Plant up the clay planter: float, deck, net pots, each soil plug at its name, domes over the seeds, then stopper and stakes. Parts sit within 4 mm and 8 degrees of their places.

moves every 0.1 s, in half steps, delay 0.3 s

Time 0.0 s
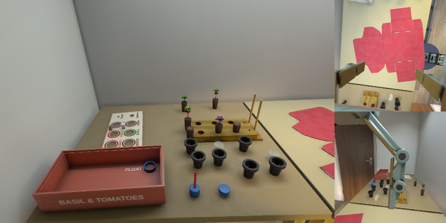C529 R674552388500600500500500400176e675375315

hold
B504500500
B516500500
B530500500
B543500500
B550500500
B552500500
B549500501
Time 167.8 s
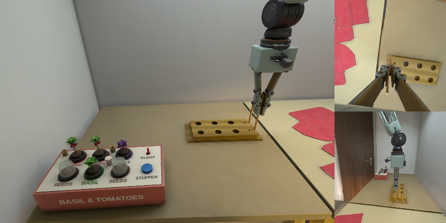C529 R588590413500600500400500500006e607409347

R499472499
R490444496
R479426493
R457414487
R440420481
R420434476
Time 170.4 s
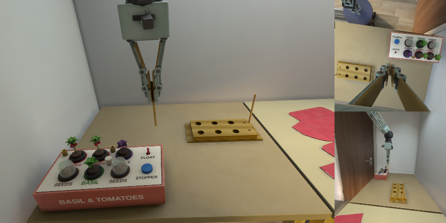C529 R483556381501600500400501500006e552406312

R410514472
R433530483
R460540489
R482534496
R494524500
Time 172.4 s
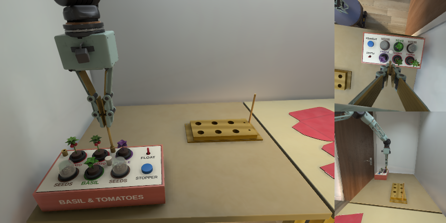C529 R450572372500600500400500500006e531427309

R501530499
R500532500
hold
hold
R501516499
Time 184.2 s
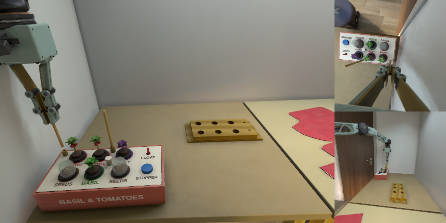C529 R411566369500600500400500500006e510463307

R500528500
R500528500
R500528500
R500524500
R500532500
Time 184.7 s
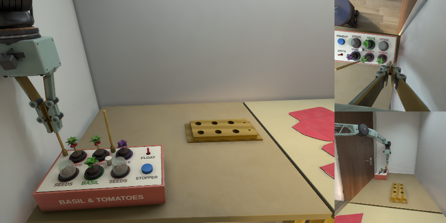C529 R411573369500600500400500500006e509466307

hold
hold
R501518501
R501504501500500500514
R501502499
hold
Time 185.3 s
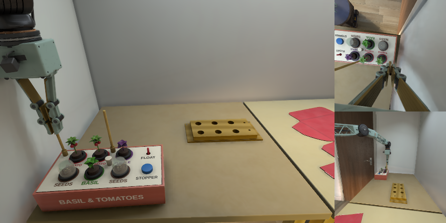C529 R411574369500600500400500500006e509467308

hold
R499494501
R499484501
R500472500
R500444500
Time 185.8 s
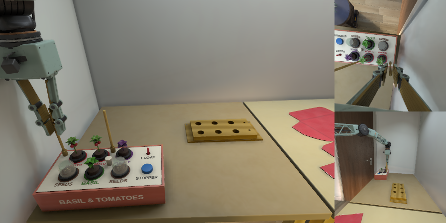C529 R411574369500600500400500500020e509466307

R501422501
R506408503
R513406504500500497540
R536422512500500497540
R557448519499500499540
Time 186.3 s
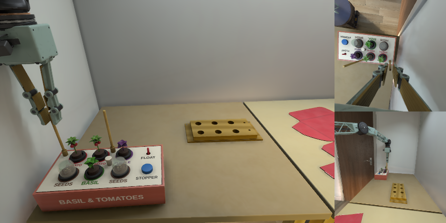C529 R411563369499600500400499500020e511461307

R563468522497500500540
R553478517499500499536
R536490512
R521492507
R513496504
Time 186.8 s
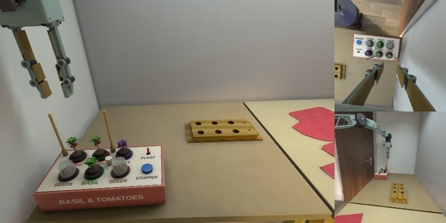C529 R422544373499600500400499500059e519443307

hold
hold
R500500500
hold
hold
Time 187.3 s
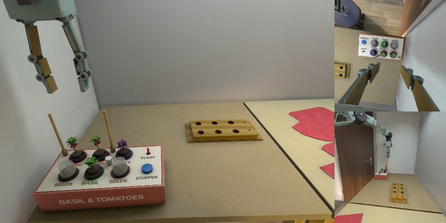C529 R428543375500600500400500500080e523437308

hold
hold
hold
hold
hold
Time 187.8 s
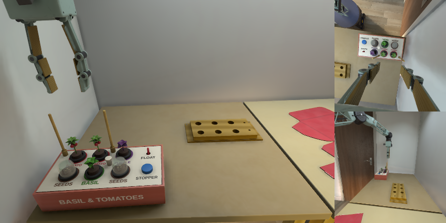C529 R428543375500600500400500500080e522438308

hold
hold
hold
hold
hold
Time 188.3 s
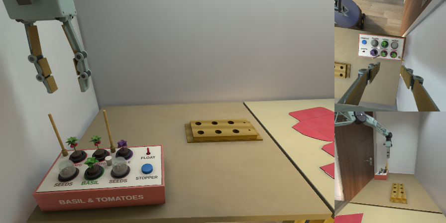C529 R428543375500600500400500500080e522438308

done
